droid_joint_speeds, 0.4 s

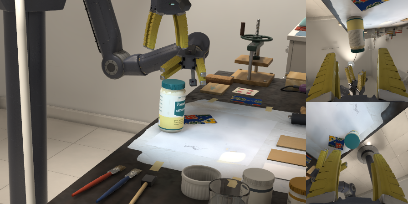R joints 102 -5 -113 71 134 -85 114, 616 128 255, 0 0 -100, -33 -94 0, 84. L joints 11 8 23 101 -138 106 82, 576 248 141, 51 -82 -26, 85 53 0, 105. Camera 1652 -874 515, -70 65 -29, 67 74 5

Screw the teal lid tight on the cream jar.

done
